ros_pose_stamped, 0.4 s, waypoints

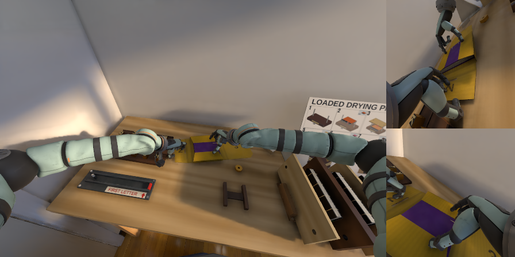R 559 -172 850, 4 42 -91, 100 -2 3, 52, tips 19 -6 103, 13 80 106, 5 37 62. L 547 -6 821, 8 -13 -99, -55 82 -15, 22, tips 13 -15 90, 14 -63 92, 5 -37 63. Base. Head -8 32. Camera 180 -12 1317, 72 -12 -68, -14 -99 3
right_pose: {position: {x: 0.5590, y: -0.1716, z: 0.8505}, orientation: {x: -0.694, y: -0.688, z: -0.163, w: 0.138}}
right_gripper: {position: 0.0518}
right_thumb: {thumb_x: 0.0187, thumb_y: -0.0062, thumb_z: 0.1031}
right_index: {index_x: 0.0131, index_y: 0.0798, index_z: 0.1055}
right_middle: {middle_x: 0.0052, middle_y: 0.0366, middle_z: 0.0623}
left_pose: {position: {x: 0.5475, y: -0.0062, z: 0.8210}, orientation: {x: -0.289, y: 0.954, z: -0.074, w: 0.021}}
left_gripper: {position: 0.0225}
left_thumb: {thumb_x: 0.0134, thumb_y: -0.0148, thumb_z: 0.0904}
left_index: {index_x: 0.0138, index_y: -0.0630, index_z: 0.0916}
left_middle: {middle_x: 0.0053, middle_y: -0.0367, middle_z: 0.0627}
base: {forward: 0.0000, left: 0.0000, turn_left: 0.000}
head: {pan: -0.140, tilt: 0.559}

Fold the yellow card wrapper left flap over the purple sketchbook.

right_pose: {position: {x: 0.5596, y: -0.1717, z: 0.8450}, orientation: {x: -0.695, y: -0.687, z: -0.163, w: 0.139}}
right_gripper: {position: 0.0505}
right_thumb: {thumb_x: 0.0186, thumb_y: -0.0055, thumb_z: 0.1032}
right_index: {index_x: 0.0126, index_y: 0.0785, index_z: 0.1060}
right_middle: {middle_x: 0.0050, middle_y: 0.0365, middle_z: 0.0625}
left_pose: {position: {x: 0.5483, y: -0.0091, z: 0.8224}, orientation: {x: -0.285, y: 0.955, z: -0.077, w: 0.020}}
left_gripper: {position: 0.0205}
left_thumb: {thumb_x: 0.0175, thumb_y: -0.0169, thumb_z: 0.0903}
left_index: {index_x: 0.0134, index_y: -0.0628, index_z: 0.0915}
left_middle: {middle_x: 0.0053, middle_y: -0.0366, middle_z: 0.0630}
base: {forward: 0.0002, left: 0.0001, turn_left: 0.001}
head: {pan: -0.138, tilt: 0.558}
